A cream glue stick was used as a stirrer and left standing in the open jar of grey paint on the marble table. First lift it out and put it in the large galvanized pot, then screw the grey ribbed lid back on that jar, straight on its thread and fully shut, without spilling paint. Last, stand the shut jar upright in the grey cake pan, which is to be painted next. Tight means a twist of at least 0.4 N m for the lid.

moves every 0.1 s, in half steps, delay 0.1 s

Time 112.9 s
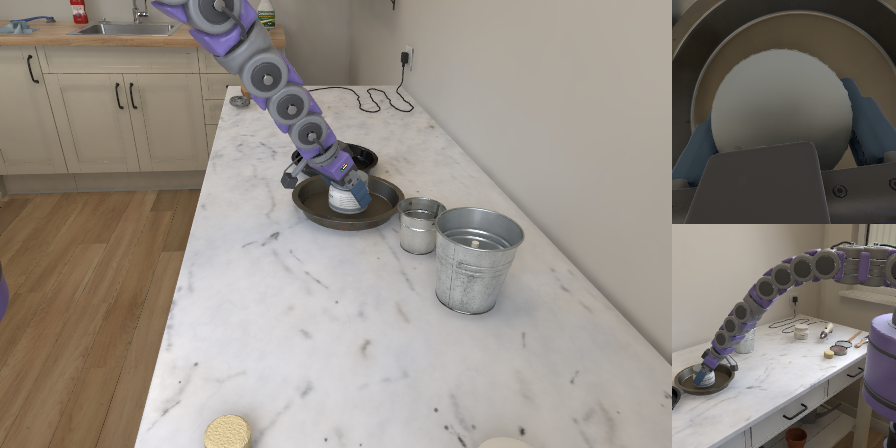C530 R511620486545582535562500422082e451521441

hold
R498498496500498500512
hold
R500498498502500500500
hold
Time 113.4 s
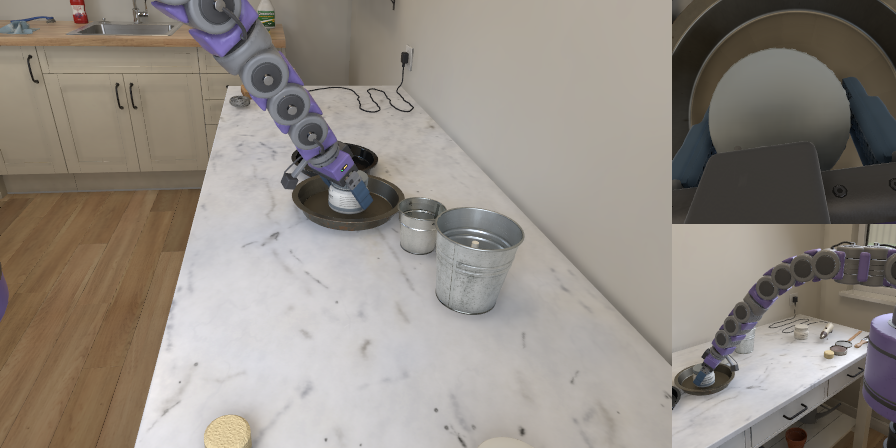C530 R511620486544583535563499422093e451521440

R498496498
R496494496
R493490495
R489482491
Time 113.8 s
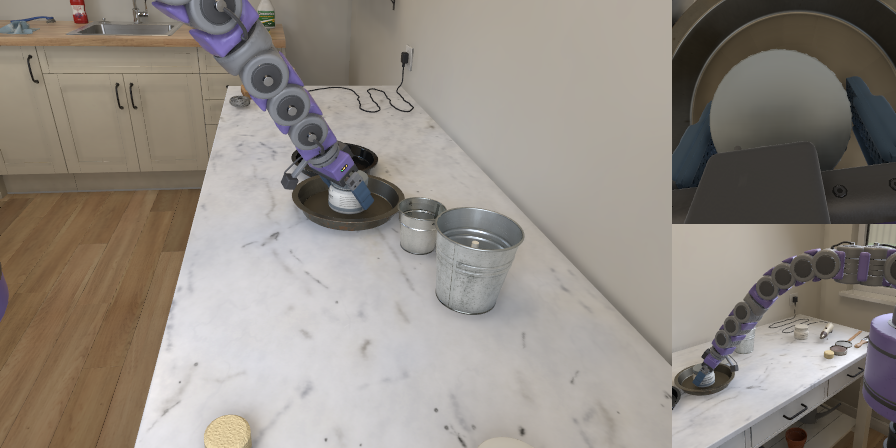C530 R511620486545582536563500422094e451521440

R482466486
R478446480
R476438483
R480446484
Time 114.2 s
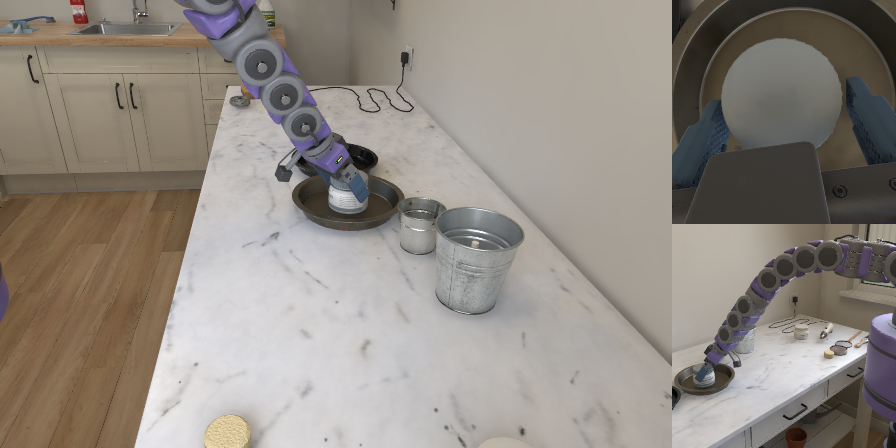C530 R507614483545582535562500422094e451512438

R485450488
R482454486
R484448486e485458488
R482446482e476464483
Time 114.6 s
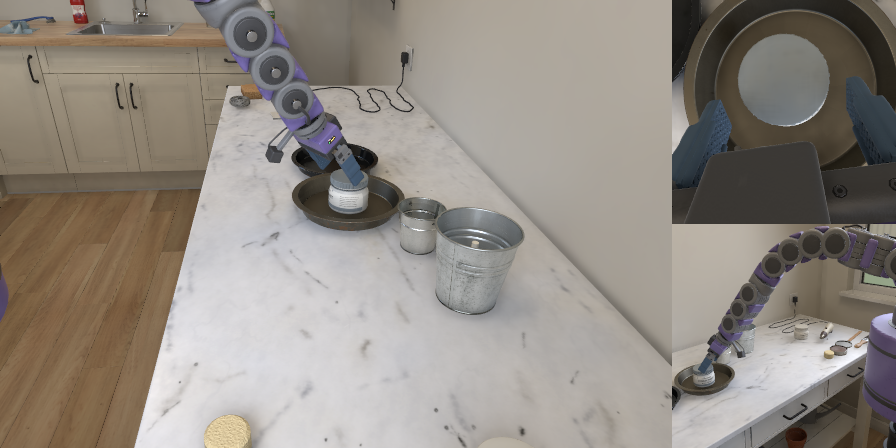C530 R504603481545582535562499422094e449501437

R479444474
R477442474
R479452478
R486474485
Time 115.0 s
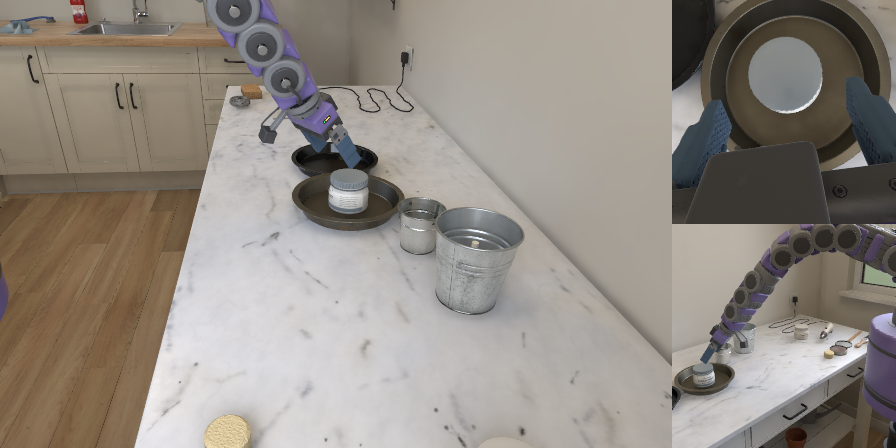C530 R501593479545582536562500422094e442493434

R497486494500500500500
hold
hold
hold
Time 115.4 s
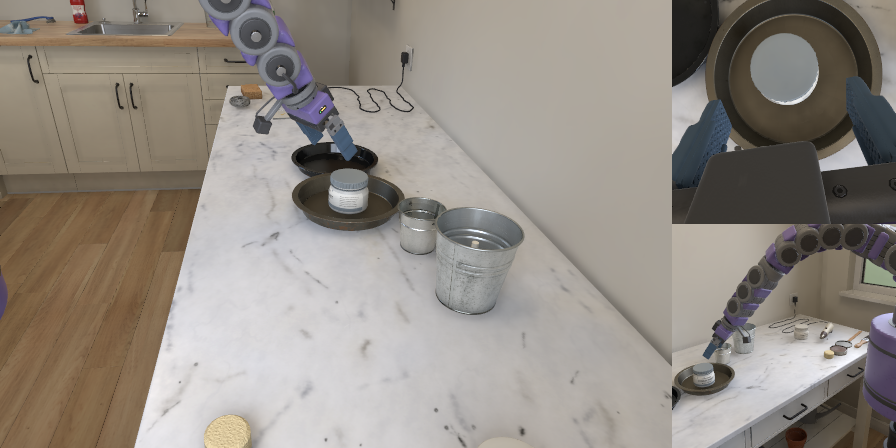C530 R500590477545582535562500422094e440491433

hold
hold
R495496494
R493496495
hold
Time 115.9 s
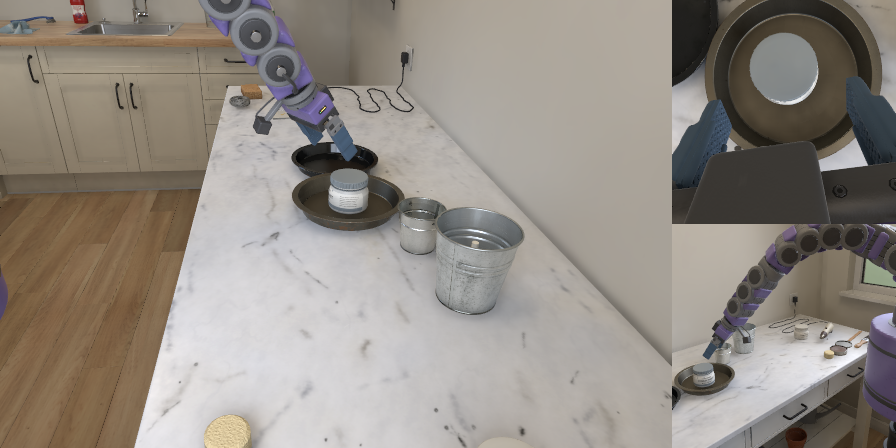C530 R500590477545582535562500422094e439491433

hold
hold
hold
hold
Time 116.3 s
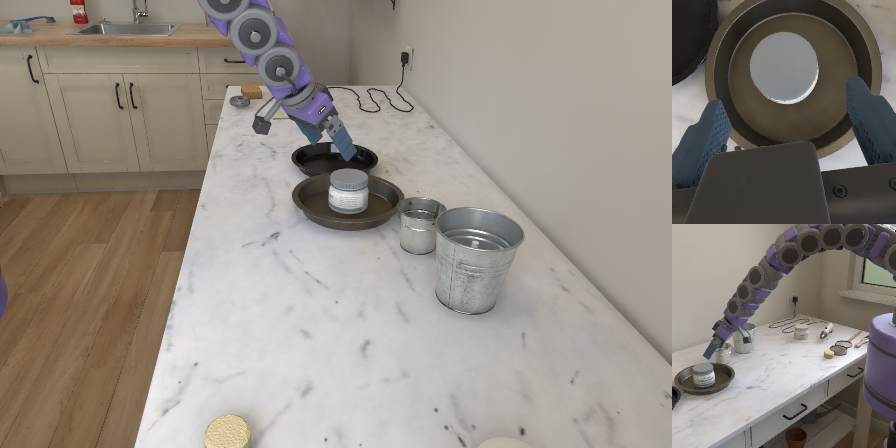C530 R500590477545582535562500422094e439491432

hold
hold
hold
hold
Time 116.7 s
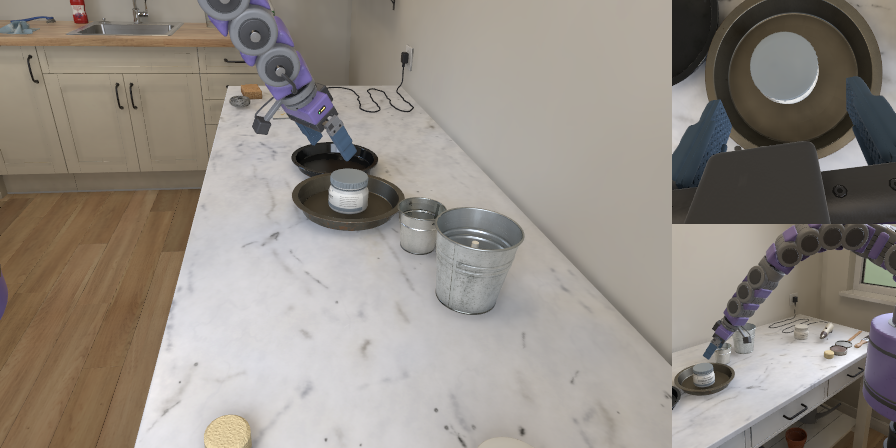C530 R500590477545582535562500422094e439491433

done
